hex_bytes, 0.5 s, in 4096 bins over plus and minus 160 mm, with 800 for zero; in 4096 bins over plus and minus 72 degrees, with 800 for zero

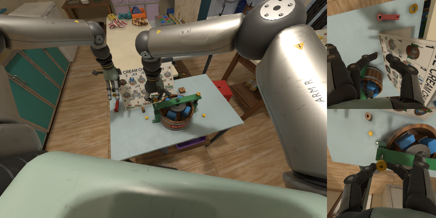R -44 475 385, 0 100 0, 85 0 53, 20, tips 0 -20 144, 23 84 143, 0 18 145, -23 78 145. L -286 496 498, 0 100 -1, -3 1 100, 20, tips 0 19 145, 23 -101 131, 0 -18 146, -23 -101 131. Base. Camera 736, 0 83 56, 100 0 0

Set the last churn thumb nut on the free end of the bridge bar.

8257D38F67F67FD7FBF608008008008008008008008008008008008007FB802800800800800D86800800800800800800800800800800800800800800800
